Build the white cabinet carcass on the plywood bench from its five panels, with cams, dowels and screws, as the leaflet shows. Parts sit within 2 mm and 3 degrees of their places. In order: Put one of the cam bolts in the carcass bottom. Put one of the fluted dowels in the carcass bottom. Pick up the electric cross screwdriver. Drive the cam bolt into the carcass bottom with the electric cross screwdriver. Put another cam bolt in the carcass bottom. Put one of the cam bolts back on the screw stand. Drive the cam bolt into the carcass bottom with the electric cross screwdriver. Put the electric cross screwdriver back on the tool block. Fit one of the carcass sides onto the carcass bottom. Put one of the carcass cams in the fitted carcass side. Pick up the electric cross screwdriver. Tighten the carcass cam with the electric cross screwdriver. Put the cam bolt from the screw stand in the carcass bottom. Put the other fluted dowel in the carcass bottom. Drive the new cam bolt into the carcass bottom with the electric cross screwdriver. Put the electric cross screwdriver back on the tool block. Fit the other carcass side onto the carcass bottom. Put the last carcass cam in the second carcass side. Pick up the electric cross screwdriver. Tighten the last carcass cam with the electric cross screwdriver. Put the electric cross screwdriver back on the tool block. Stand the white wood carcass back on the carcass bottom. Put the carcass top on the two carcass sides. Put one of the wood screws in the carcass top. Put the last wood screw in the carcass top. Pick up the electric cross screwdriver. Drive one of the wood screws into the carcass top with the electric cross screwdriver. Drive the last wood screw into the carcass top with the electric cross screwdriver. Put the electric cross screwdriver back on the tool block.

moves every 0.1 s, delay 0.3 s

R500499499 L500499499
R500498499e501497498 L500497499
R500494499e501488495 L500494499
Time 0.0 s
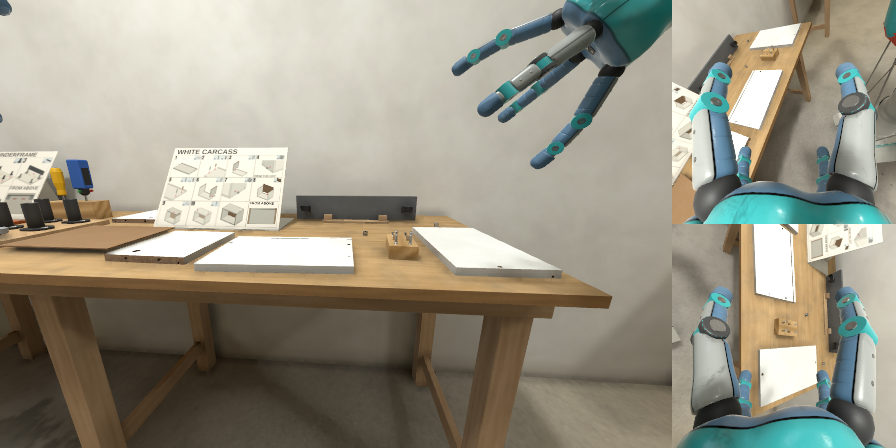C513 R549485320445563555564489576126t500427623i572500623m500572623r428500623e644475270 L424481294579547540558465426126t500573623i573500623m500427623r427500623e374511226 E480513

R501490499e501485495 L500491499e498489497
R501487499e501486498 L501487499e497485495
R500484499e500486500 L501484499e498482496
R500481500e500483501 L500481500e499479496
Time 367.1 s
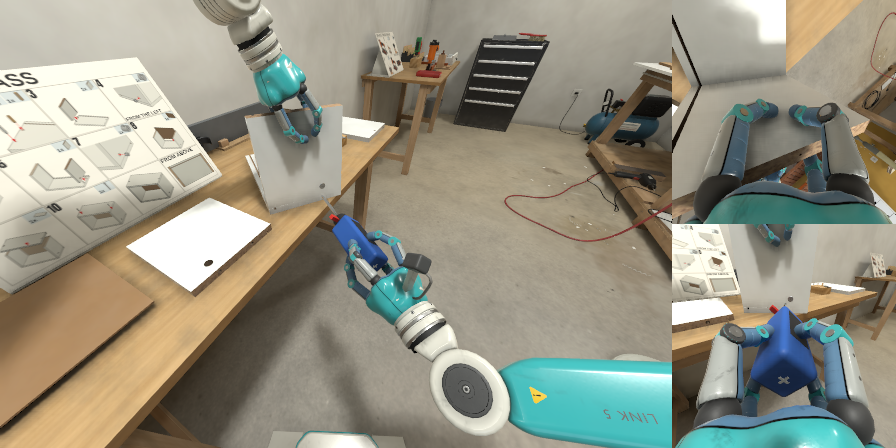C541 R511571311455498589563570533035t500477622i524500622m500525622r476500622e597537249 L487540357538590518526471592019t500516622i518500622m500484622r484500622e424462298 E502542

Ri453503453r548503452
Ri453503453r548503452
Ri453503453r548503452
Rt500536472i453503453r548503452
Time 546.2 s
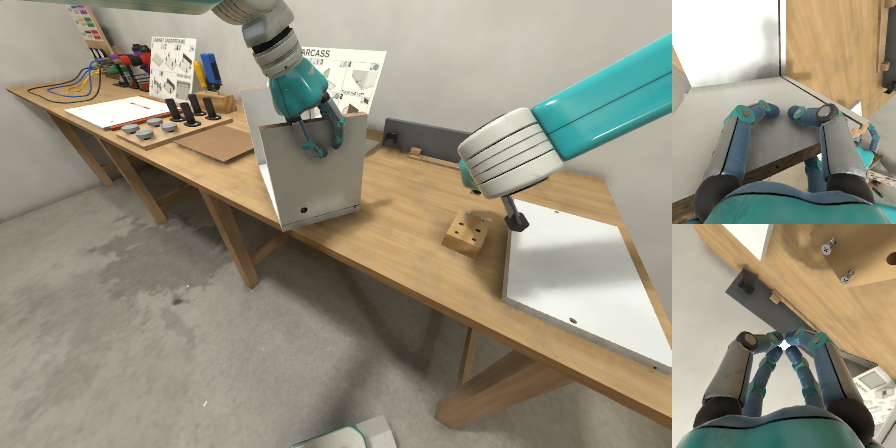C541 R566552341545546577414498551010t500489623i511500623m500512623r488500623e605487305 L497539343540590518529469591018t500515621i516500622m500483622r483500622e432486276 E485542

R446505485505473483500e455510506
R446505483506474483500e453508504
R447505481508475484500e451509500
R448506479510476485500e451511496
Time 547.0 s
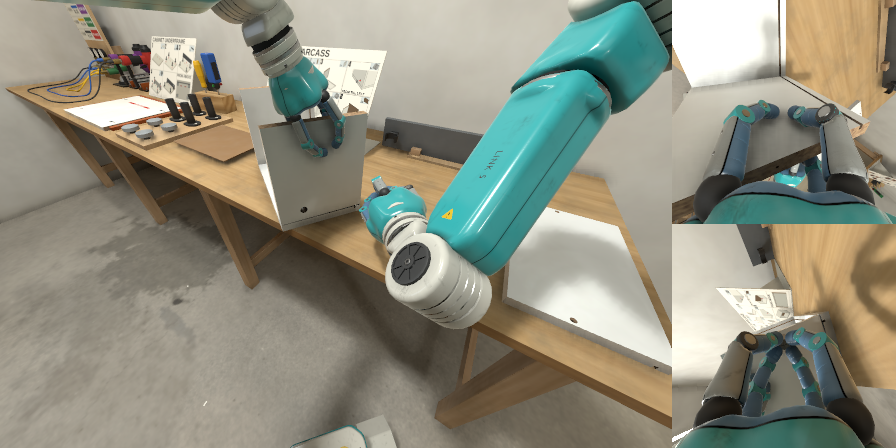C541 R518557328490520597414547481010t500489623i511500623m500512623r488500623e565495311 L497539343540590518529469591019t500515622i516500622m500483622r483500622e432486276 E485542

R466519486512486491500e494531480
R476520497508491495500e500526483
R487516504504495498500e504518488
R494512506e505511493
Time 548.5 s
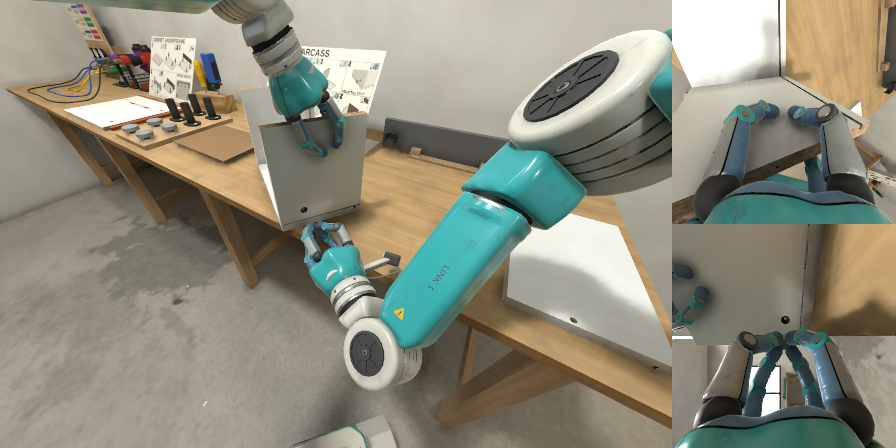C541 R492570319458500591436570470010t500489623i511500623m500512623r488500623e556517297 L497539343540590518529469591019t500515622i516500622m500483622r483500622e432486276 E485542

R495500510
R494500512i492499496m501492496r509499495
R495500512
R496500510
R497499507
R498499504 Lt500467472i456499445m499545447r545499445
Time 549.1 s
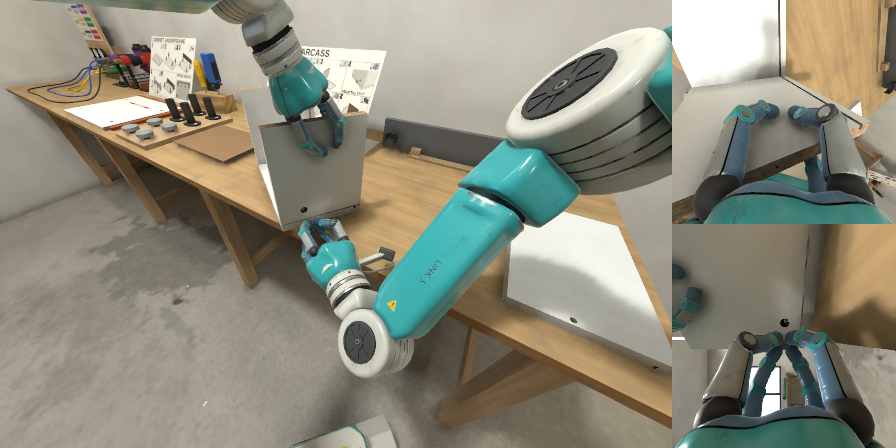C541 R490571322458500591435570470010t500489623i511500623m500512623r488500623e555516297 L497539343540590518529469591019t500515622i516500622m500483622r483500622e432486276 E485542

Li456499445m499545447r545499445
Li456499445m499545447r545499445
Li456499445m499545447r545499444
hold
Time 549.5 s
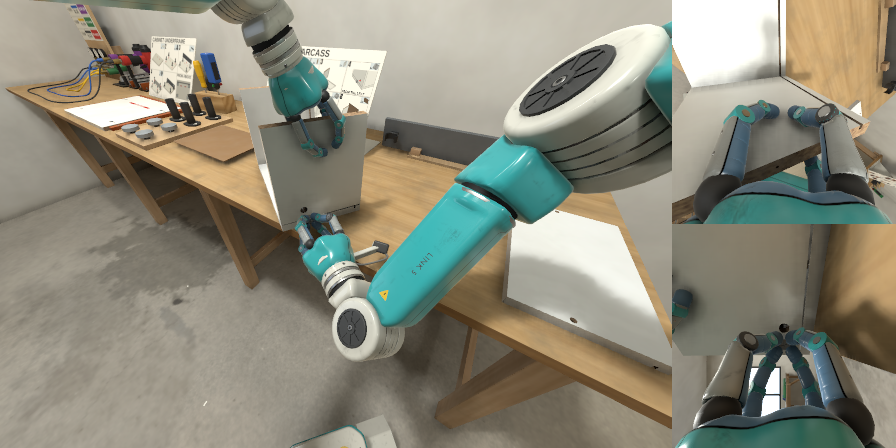C541 R489571326458500591436570470010t500489623i511500623m500512623r488500623e554516297 L497539343540590518529469591019t500515622i516500622m500483622r483500622e432486276 E485542

R499499503
R498499507
R497499508
R497499508
R498499507
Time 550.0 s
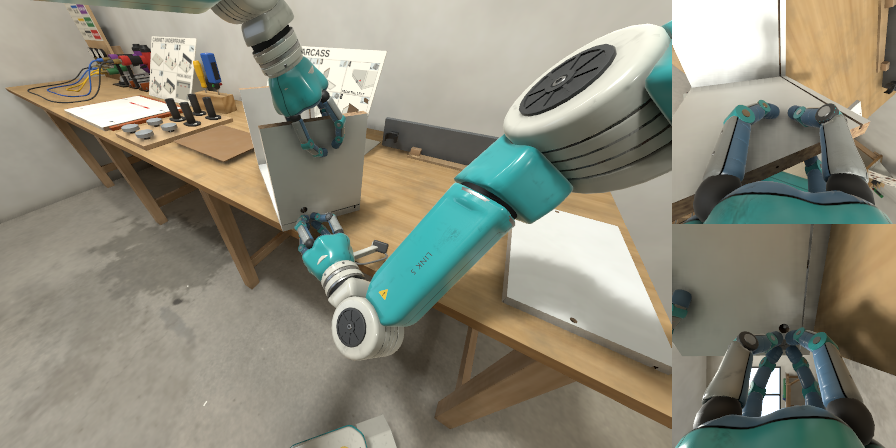C541 R489571326458500591436570470010t500489623i511500623m500512623r488500623e554516297 L497539343540590518529469591019t500515622i516500622m500483622r483500622e432486276 E485542

R498499505
hold
Li456499445m499545447r545499444
Ri492499496m501492496r509499495 Li456499445m499545447r545499444
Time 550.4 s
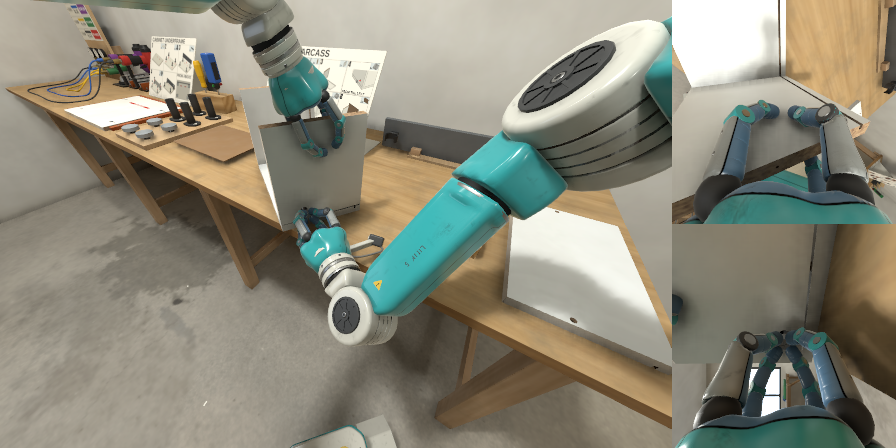C541 R487571330458500591436570470010t500489623i511500623m500512623r488500623e554515297 L497539343540590518529469591019t500515622i516500622m500483622r483500622e432486276 E485542

Ri491499496m501492496r509499495 Lt499467473i456499445m499545447r545499444
Ri491499496m501492496r509499495 Li456499445m499545447r545499444
R500499501i491499495m501492495r509499495 Li456499445m499545447r545499444
R500499502i491499495m501491495r509499495 Li456499445m499545447r545499444
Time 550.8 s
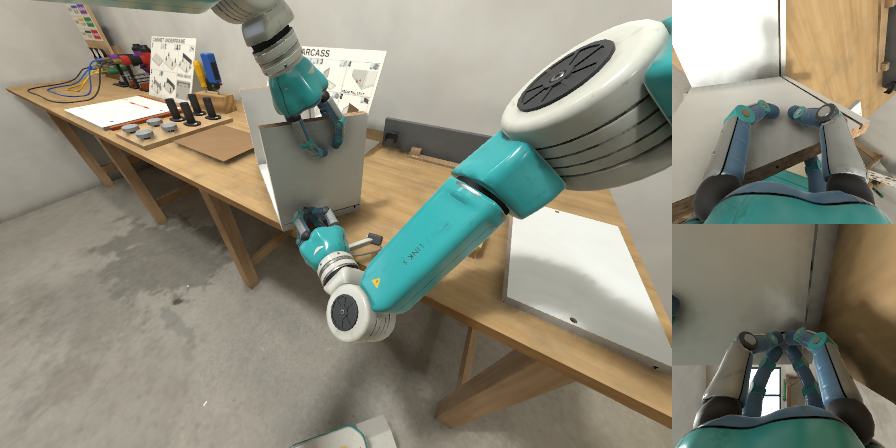C541 R487571330458500591436570470010t500489623i511500623m500512623r488500623e554515297 L497539343540590518529469591019t500515622i516500622m500483622r483500622e432486276 E485542

R500499503i491499496m501491496r509499496 Li456499445m499545447r545499444
R499499502i492499496m501492496r508499496 Li456499444m499545446r545499443
Rt500503498r503500499 Li456499444m499545446r545499443
R500499500t500501501i501500502m500501502r498500503 Li456499444m499545446r545499443
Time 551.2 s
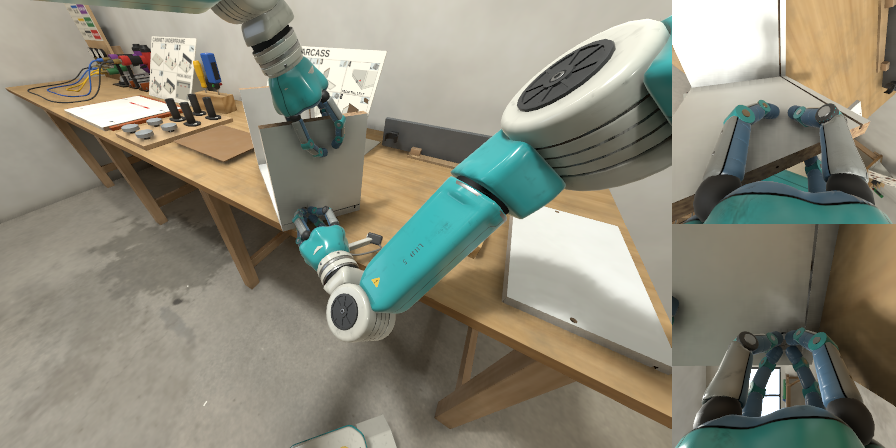C541 R487571331458500591436570470009t500489623i511500623m500512623r489500622e554515298 L497539343540590518529469591019t500515622i516500622m500483622r483500622e432486276 E485542

Rt500502501i499500502m500499502r499500503 Li456499444m499545446r545499443
Rr501500502 Li456499444m499545446r545499443
Rt500505500i496500500m500496500r504500500 Li456499444m499545446r545499443
R500499501t500506500i495500500m500495500r505500500 Li456499444m499545446r545499443
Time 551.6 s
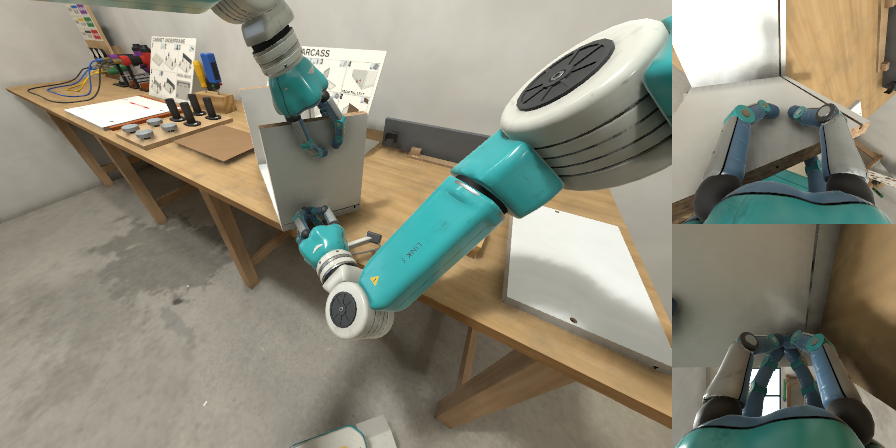C541 R487571331458500591436570470004t500491622i507500622m500508621r493500621e553515297 L497539343540590518529469591019t500515622i516500622m500483622r483500622e432486276 E485542

Rm500494500r505500500 Li456499444m499545446r545499443
Rt500506497i492500496m500493497r507500497 Li456499444m499545446r545499443
Rt500507496i490500495m500491496r509500496 Li456499444m499545446r545499443
R500499500i491500496m500492496r508500496 L500499500500500500500i456499444m499545446r545499443
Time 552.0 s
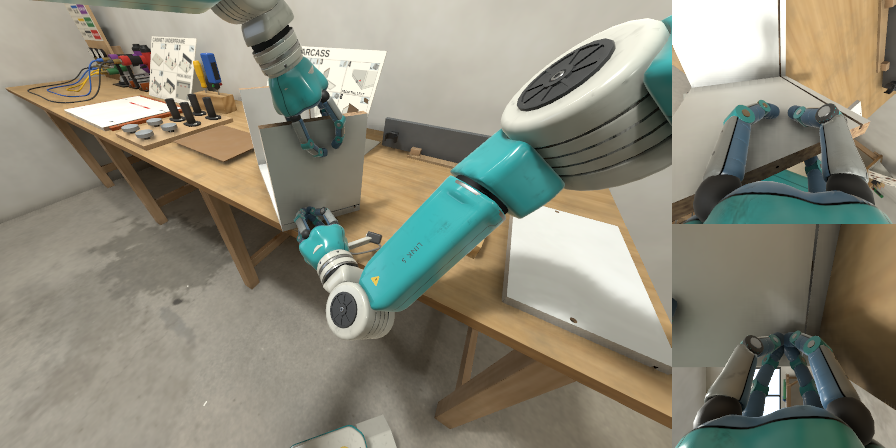C541 R487571331458500591436570470003t500492625i508500624m500508624r492500624e554515298 L497539343540590518529469591019t500515622i516500622m500483622r483500622e432486276 E485542

Rt500508496i491500495m500491495r509500495 Lt499467474i456499444m499545446r545499443
Li456499444m499545446r545499443
Li456499444m499545446r545499443
Rr508500496 Li456499444m499545446r545499443
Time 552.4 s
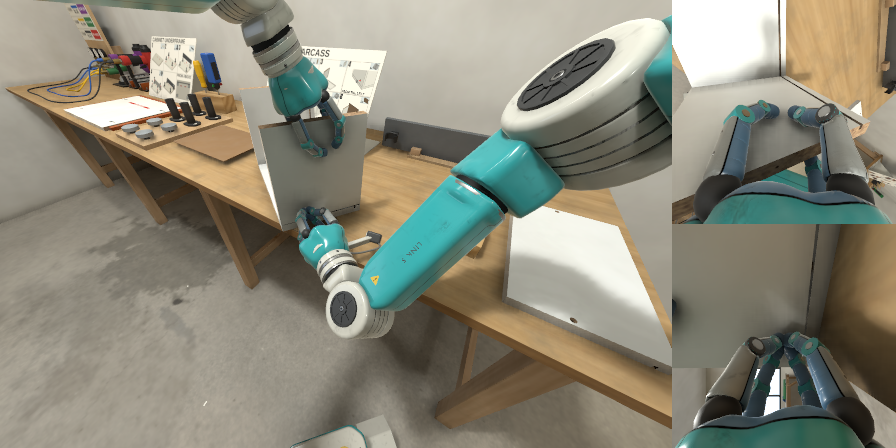C541 R487571331458500591436570470001t500493625i507500625m500507625r493500625e553515297 L497539343540590517529470591019t500515622i516500622m500483622r483500622e432486275 E485542

R501499499t500507497i491500496 Li456499444m499545446r545499443
R502499496 Li456499444m499545446r545499443
R503499492t500507496i492500496m500492496 Li456499444m499545446r545499443
R504499489t500506496r508500496 Li456499444m499545446r545499443
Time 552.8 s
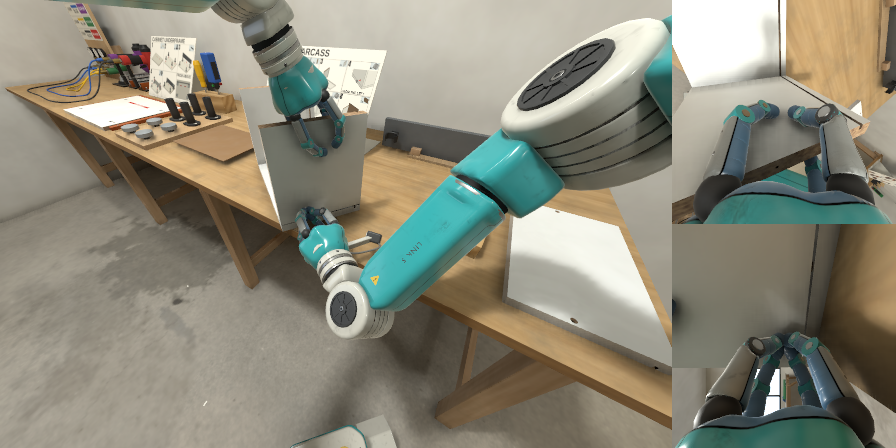C541 R487571331458500591436570470001t500493625i507500624m500507624r494500624e553515297 L497539343540590517529470591019t500515622i516500622m500483622r483500622e432486275 E485542

R505499488r507500496 Li456499444m499545446r545499443
R505499490r508500496 Li456499444m499545446r545499443
R504499492 Lt499468474i456499444m499545446r545499443
R502499495r507500496 Lt499468474i456499444m499545446r545499443
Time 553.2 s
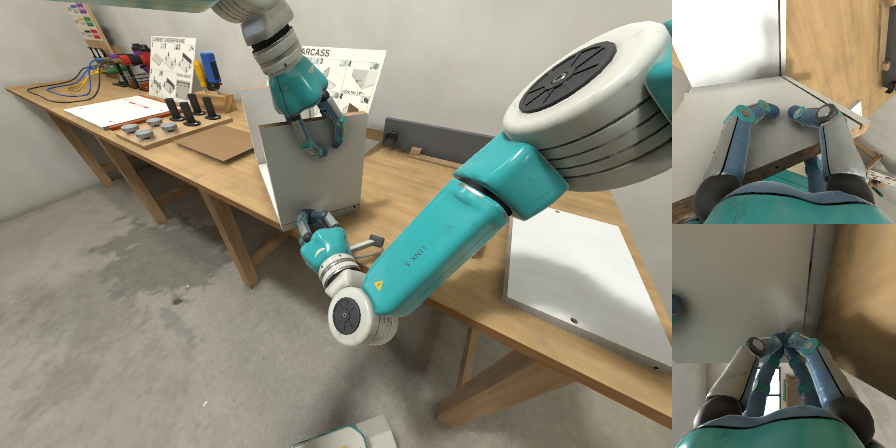C541 R488571328458500591436570470001t500493625i507500625m500507624r493500624e554516297 L497539343540590517529470591019t500515622i516500622m500483622r483500622e432486275 E485542

Lt499468474i456499444m499545446r545499442
Lt499468474i456499444m499545446r545499442
Lt499468474i456499444m499545446r545499442
R499498501i493500496m500493496 Lt499468474i456499444m499545446r545499442
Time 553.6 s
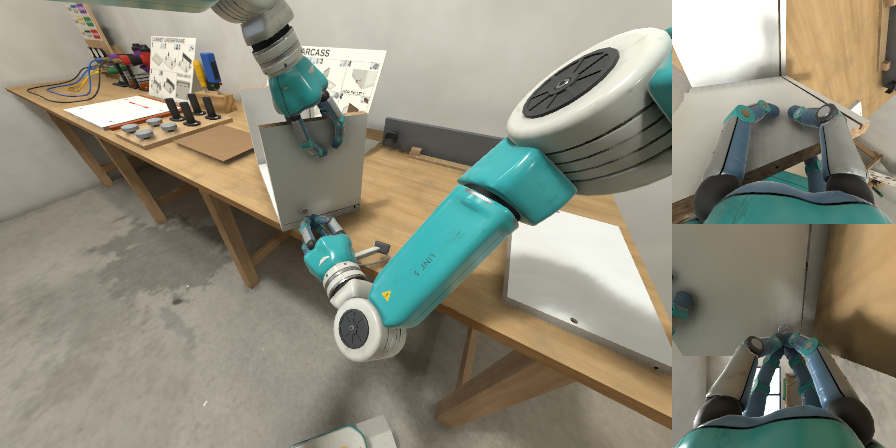C541 R489571325458500591436570470001t500493624i506500625m500507624r493500624e555516297 L497539343540590517529470591019t500515622i516500622m500483622r483500622e432486275 E485542

R497498506 Lt499468474i456499444m499545446r545499442
R495498511 Li456499444m499545446r545499442
R494498512i493500496 Li456499444m499545446r545499442
R494498511t500506497 Lt499468475i456499444m499545446r545499442
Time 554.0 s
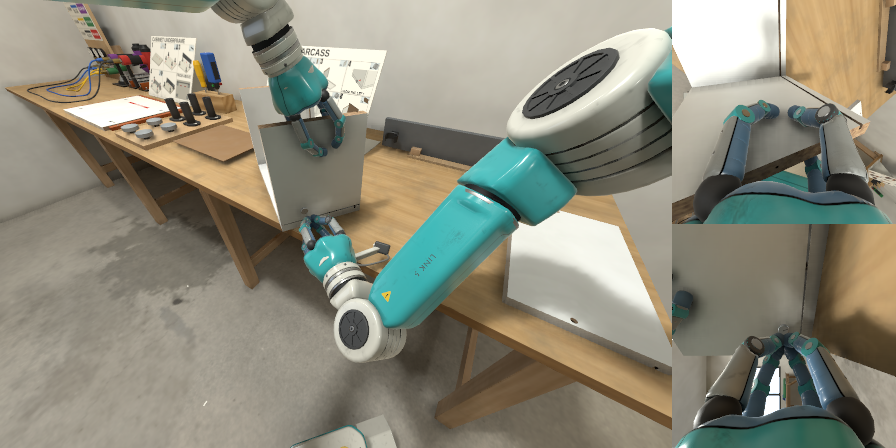C541 R489571325458500591436570470001t500493624i507500625m500507624r493500624e555516297 L497539343540590517529470591019t500515622i516500622m500483622r483500622e432486275 E485542

R496499508m500493496 Lt499468475i456499444m499545446r545499442
R497499506r506500496 Lt499468475i456499444m499545446r545499442
R498498505t500505496 Lt499468475i456499444m499545446r545499442
R498498504 Lt499468475i456498444m499545446r545499442
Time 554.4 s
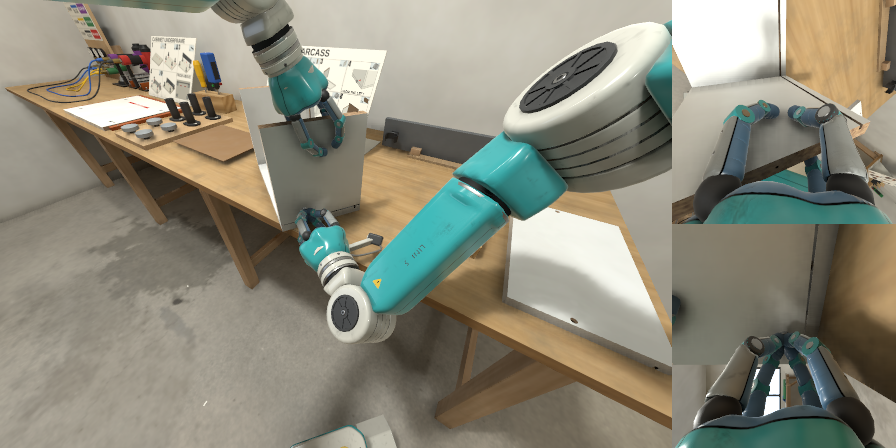C541 R487571331458500591436570470001t500493624i507500624m500507624r493500624e554516297 L497539343540590517529470591019t500515622i516500622m500483622r483500622e432486275 E485542

Rr506500497 Lt499468475i456498444m499545446r545499442
R499498503t500505497 Lt499468475i456498444m499545445r545499442
Ri494500496 Lt499468475i456498444m499545444r545499442
Ri494500497 Lt499468475i456498444m499545443r545499442
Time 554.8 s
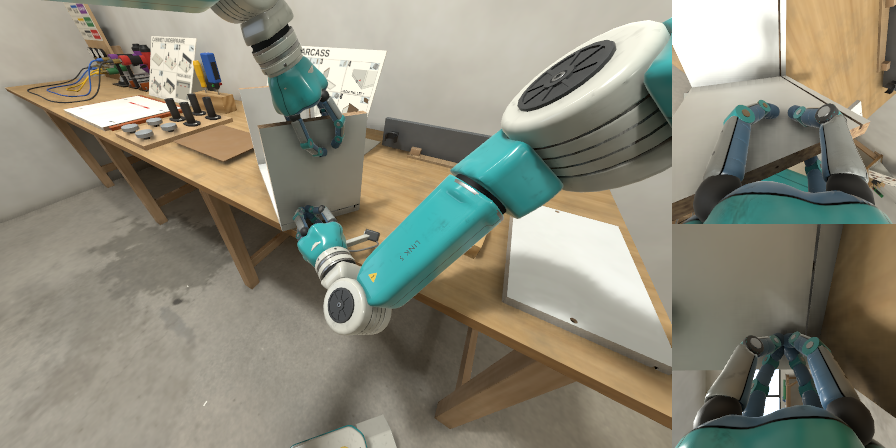C541 R486571332458500591436570470001t500493624i506500624m500507624r493500623e554516297 L497539343540590518529469591019t500515622i516500622m500483622r483500622e432486275 E485542

Rm500494496 Lt499468475i456498444m499545444r545499442
R499498503i494500497 Lt499468475i456498444m499545444r545499442
Rm500494497 Lt499468475i456498444m499545444r545499442
R499498503i495500497m500494497 Lt499468475i456498444m499545443r545499442
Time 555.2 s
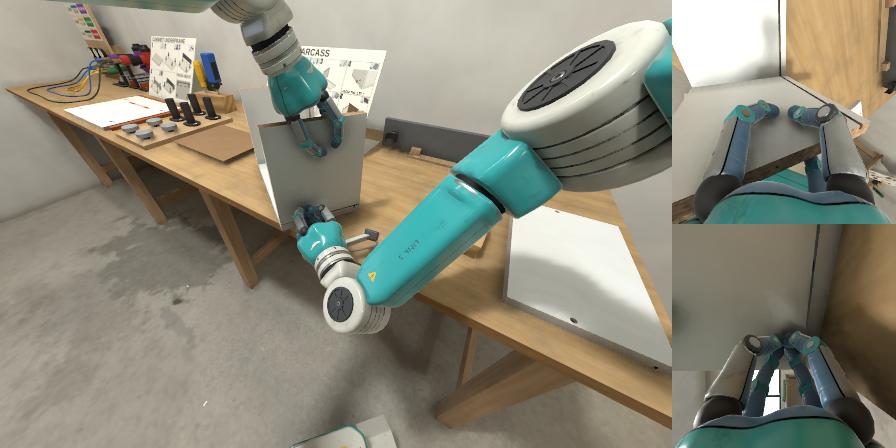C541 R486571333458500591436570470001t500493623i506500623m500507624r493500623e554515297 L497539343540590518529469591019t500515622i516500622m500483622r483500622e432486275 E485542

Lt499468475i456498444m499545443r545499442
Lt499468475i456498444m499545443r545499442
Rt500504497 Li456498444m499545444r545499442
R500498502r505500497 Li456498444m499545444r545499442
R502498496 Lt499468476i456498444m499545444r545499442
R505498490e501499501 Lt499468476i456498444m499545444r545499442
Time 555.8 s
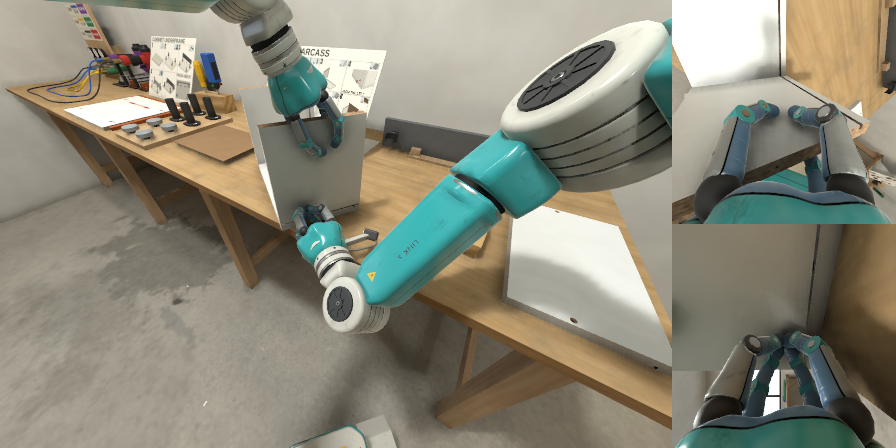C541 R485571333458500591436570470002t500492623i507500623m500508623r493500623e553516297 L497539343540590518529469590019t500515622i516500622m500483622r483500622e432486275 E485542

R508499482e502500500 Lt499468476i456498444m499545445r545499442
R509498480 Li456498444m499545445r545499442
R508498481 Li456498444m499545444r545499442
R506499485t500501500i500500501m500499500r500500501 Li456498444m499545444r545499442
R504499492t500501500 Li456498444m499545444r545499442
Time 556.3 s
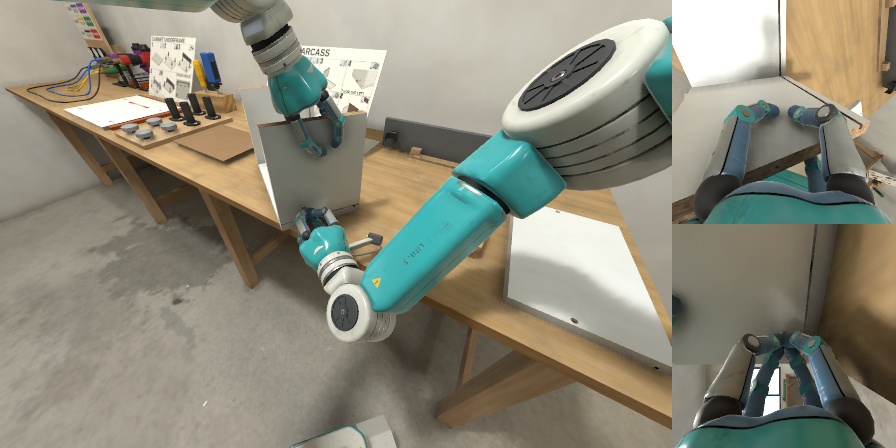C541 R487571329458500591436570470002t500492623i507500623m500508623r493500623e554515297 L497539343540590518529469591019t500515622i516500622m500483622r483500622e432486275 E485542

Rt500501500 Lt499468475i456498444m499545444r545499441
Ri499500499 Li456498444m499545444r545499442
Rt500499498i498500497m500498497r502500497 Lt499468475i456498444m499545444r545499441
Rt500501497i495500496m500495496r505500496 Lt499468475i456498443m499545444r545499441
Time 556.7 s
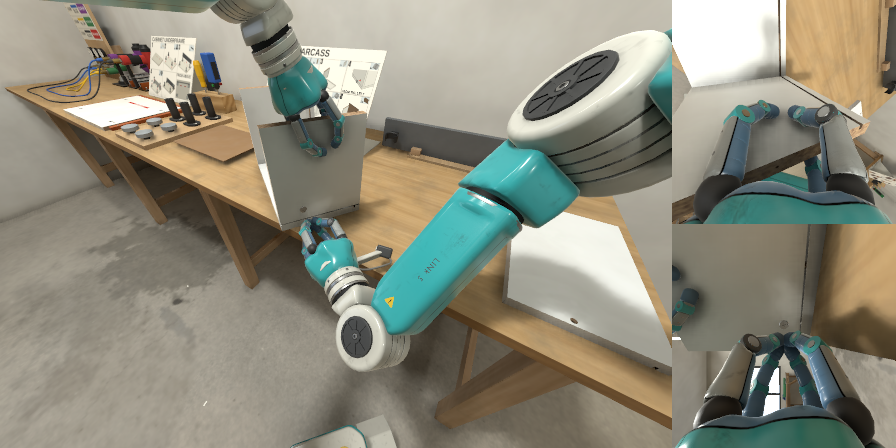C541 R490571323458500591436570470004t500491623i508500624m500509624r492500624e556517297 L497539343540590518529469591019t500515622i516500622m500483622r483500622e432486275 E485542

Lt499468475i456498443m499545444r545499441
R500498498 Lt499468475i456498443m499545444r545499441
Rt500502499m500496498 Li456498443m499545444r545499441
Li456498443m499545444r545499441
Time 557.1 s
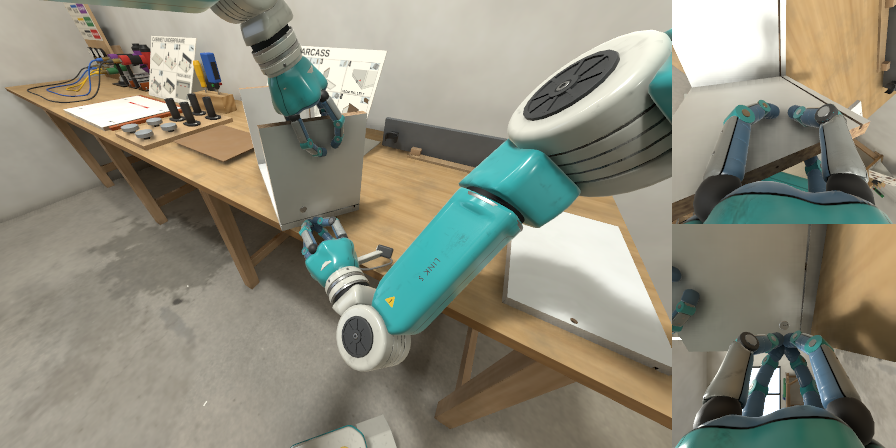C541 R490571323458500591436570470004t500491622i507500623m500508623r493500623e556517297 L497539343540590518529469591019t500515622i516500622m500483622r483500622e432486275 E485542

R500498499 Lt499469476i456498444m499545444r545498441
Lt499469476i456498444m499545444r545498441
Lt499469476i456498444m499545444r545498441
Lt499469476i456498444m499545444r545498441
Lt499469476i456498444m499545444r545498441
Lt499469476i456498444m499545444r545498441
Lt499469476i456498444m499545444r545498441
